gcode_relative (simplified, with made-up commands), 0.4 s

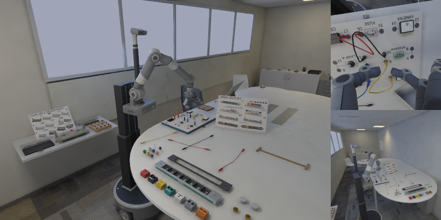R 462 310 143, 4 8 -100, 42 90 9, 23, tips 0 -25 158, 30 123 159, 0 22 160, -30 123 159. Base. Camera 1250 -1362 798, -51 79 -35, 84 54 -2

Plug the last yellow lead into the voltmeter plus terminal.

G91 G1 X-10.4 Y-49.3 Z66.7 A-2.0 B0.8 C3.9 S18.8
M100 (thumb) 0.0 1.1 0.1
M100 (index) 0.0 -0.5 0.4
M100 (middle) 0.0 -1.2 0.1
M100 (ring) 0.0 -0.7 0.6
